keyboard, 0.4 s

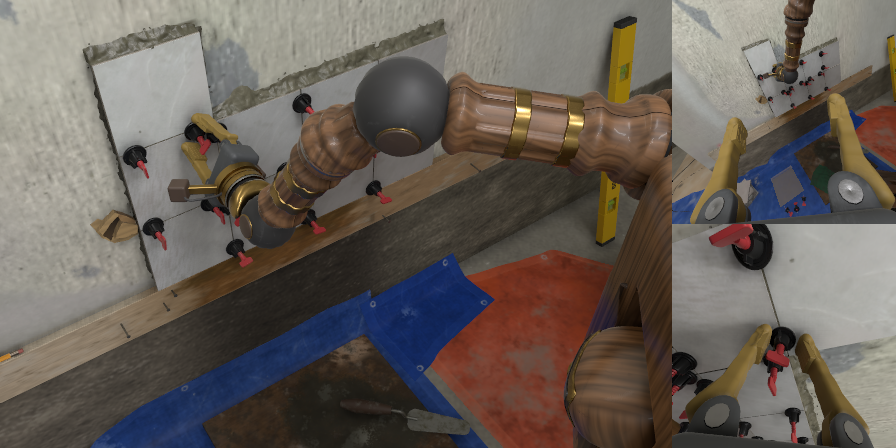R -204 647 812, -55 0 84, 41 -87 27, 32. L -24 579 255, -20 7 98, 98 7 19, 100. Camera 1373, 0 72 70, 100 0 0

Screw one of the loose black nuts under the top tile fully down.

R> a1 r4 k13 j20
